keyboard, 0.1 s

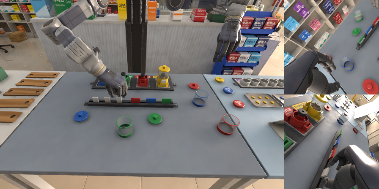R -100 385 457, 0 100 0, 100 0 -1, 20, tips 15 22 124, 15 71 126, 6 43 75, -10 40 66, -21 39 59. L 336 242 558, 0 100 0, 36 0 93, 29, tips 15 -25 125, 23 -69 126, 6 -69 125, -10 -40 66, -21 -39 60. Base. Camera 445, 1 64 77, 100 -2 0

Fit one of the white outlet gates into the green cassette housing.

R> f5
